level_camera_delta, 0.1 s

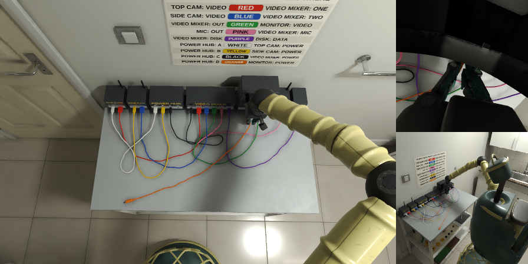R 232 1072 440, 1 99 11, 100 -1 -1, 11. Base. Camera 1119, 0 94 33, 100 0 0

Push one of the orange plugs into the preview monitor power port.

R501501510501500500489 B500500500
